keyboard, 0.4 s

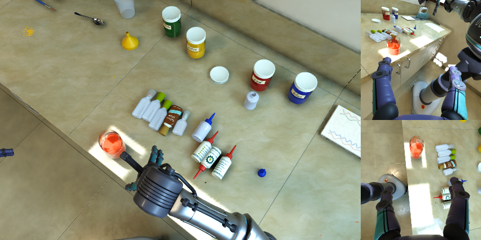R -107 615 166, -30 84 44, 62 -18 76, 83, tips 0 -50 96, 8 49 97, -8 49 97. L -445 660 177, 94 33 -7, 0 -20 -98, 83, tips 0 50 96, 8 -49 97, -8 -49 97. Camera 840, -4 91 41, 100 4 0

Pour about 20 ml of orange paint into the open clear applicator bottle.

R> a1 f34 L> a1 f33
